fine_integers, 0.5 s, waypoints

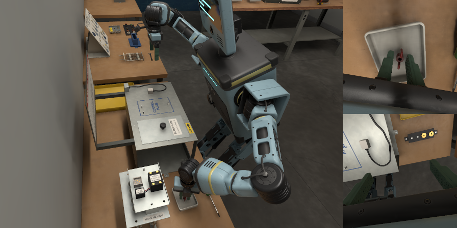R 364 -301 1142, -1 1 -100, 0 -100 -1, 110. L 361 354 760, -1 0 -100, -94 35 1, 24. Base. Camera 618 822 1715, -24 -71 -66, -96 27 6
36424,-30131,114229,-31363,-40,219,11000,36140,35394,76002,17899,-25783,-101,2380,0,0,0

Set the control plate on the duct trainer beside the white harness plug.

36412,-30139,114246,-31362,-40,212,11000,36132,35402,81332,17911,-25765,-132,3380,-20,-10,3
